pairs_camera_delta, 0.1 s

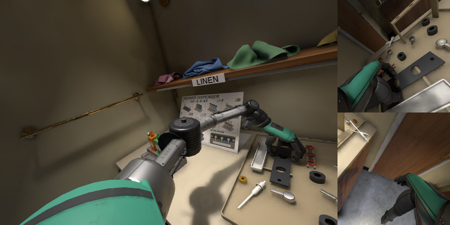R 451 272 -93, 27 92 27, 88 -35 33, 96, tips 15 -12 123, 21 106 124, 4 106 125, -13 107 122, -28 104 102. L 448 169 502, 28 92 26, -69 1 72, 51, tips 15 -14 125, 23 -79 125, 6 -80 125, -10 -40 66, -21 -39 60. Base. Head 67 9. Camera 441, -27 -92 -27

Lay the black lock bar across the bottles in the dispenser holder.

R: position x=+0 y=+0 z=+0 | L: position x=+0 y=+0 z=+0 grip=-7 thumb thumb_x=+0 thumb_y=-4 thumb_z=+0 index index_x=+0 index_y=+5 index_z=+0 middle middle_x=+0 middle_y=+5 middle_z=+0 ring ring_x=+0 ring_y=+0 ring_z=+0 little little_x=-1 little_y=+0 little_z=+0 | base forward=+0 left=+0 turn_left=+0.0 | head pan=-0.1 tilt=+0.0
